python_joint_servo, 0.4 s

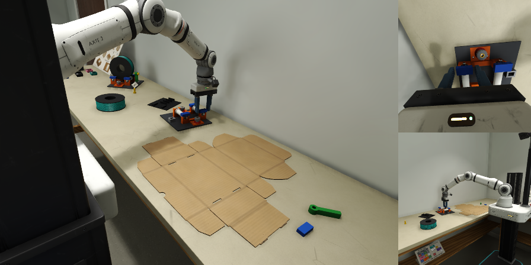R joints 74 67 55 0 58 113, 264 -686 878, 0 0 -100, 12 99 1, 49. Torso joints 571. Base. Camera -512 -5 1294, 67 -58 -46, -63 -77 5
arm.servo_j([1.283, 1.166, 0.960, 0.006, 1.019, 1.974])
arm.gripper.move(0.049)
torso.move(0.571)
base.move(0.000, 0.000, 0.000)

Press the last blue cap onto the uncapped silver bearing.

arm.servo_j([1.293, 1.117, 0.994, 0.007, 1.033, 1.964])
arm.gripper.move(0.055)
